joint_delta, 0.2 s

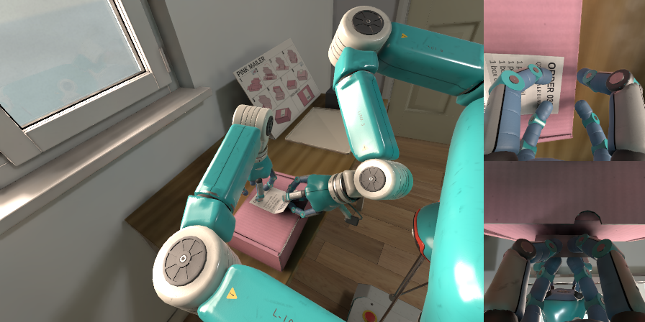R joints 124 19 -98 126 54 -91 91, 405 18 836, 81 6 -59, 36 74 57, 12, tips 0 -12 123, 14 0 123, 0 13 123, -13 0 123. L joints 93 26 -61 86 77 -99 -55, 509 24 826, 16 1 -99, 64 76 11, 41, tips 0 26 124, 26 0 123, 0 -28 123, -26 0 123. Torso joints 260. Base. Camera 205 341 1273, 57 -55 -61, -78 -59 -20

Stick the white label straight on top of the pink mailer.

R500497501495500501498491t500505500i494500500m500495500r505500500 L499500499500499501500498t500500500i500500500m500502500r499500500
